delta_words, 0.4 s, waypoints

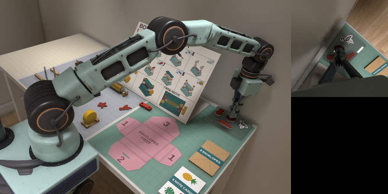R 403 594 719, -1 100 0, 18 0 -98, 0. Base. Camera 641, 5 60 80, 100 -8 0

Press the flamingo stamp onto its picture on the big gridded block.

R up 9 tipaway 0 open 1 B500500500
